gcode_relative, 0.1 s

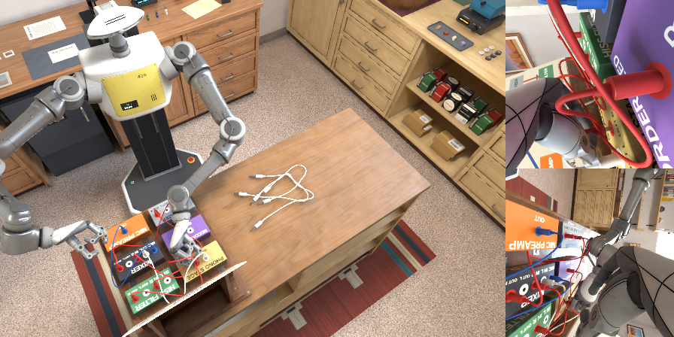R 688 -298 201, 65 48 -59, -59 81 0, 12, tips 16 31 122, 18 71 124, 7 46 80, -11 43 72. L 816 -41 82, 76 37 -54, -46 89 -4, 0, tips 18 -41 122, 19 -63 123, 7 -48 68, -11 -46 61. Base. Camera 1266 -70 1288, -49 26 -83, 45 89 2

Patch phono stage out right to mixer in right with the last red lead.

T1 G91 G1 X0.0 Y0.0 Z0.0 A0.0 B0.0 C0.0 S11.7
T2 G91 G1 X0.0 Y0.0 Z-4.5 A0.0 B0.0 C0.0 S0.2
